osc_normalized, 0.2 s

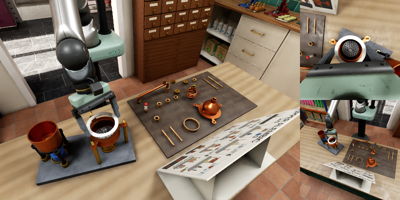R 693 -126 160, 33 8 -94, 25 -97 1, 102. Base. Camera 1053 -181 588, -61 39 -69, 51 86 4

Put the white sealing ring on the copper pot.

[0.012, -0.009, -0.057, 0.016, 0.012, 0.000, -0.67, 0.000, 0.000, 0.000]
